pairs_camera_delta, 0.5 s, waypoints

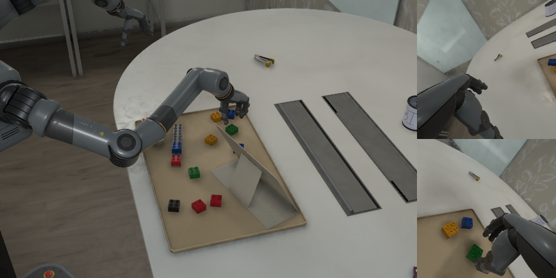R 83 -76 1875, 0 79 61, 73 -42 55, 47, tips 17 15 123, 26 78 125, 6 78 125, -13 40 66. L -254 -354 1934, 0 79 62, -68 45 -57, 96, tips 17 13 122, 29 -106 123, 6 -107 125, -18 -107 121. Camera 2225, 0 -79 -62

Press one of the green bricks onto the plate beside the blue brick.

R: position x=-1 y=+12 z=+7 rotation rx=+0.0 ry=+0.1 rz=+0.0 grip=-1 thumb thumb_x=+0 thumb_y=+0 thumb_z=+0 index index_x=+0 index_y=+0 index_z=+0 middle middle_x=+0 middle_y=+0 middle_z=+0 ring ring_x=+0 ring_y=+0 ring_z=+0 | L: position x=+0 y=+0 z=+1 rotation rx=+0.0 ry=+0.0 rz=+0.1
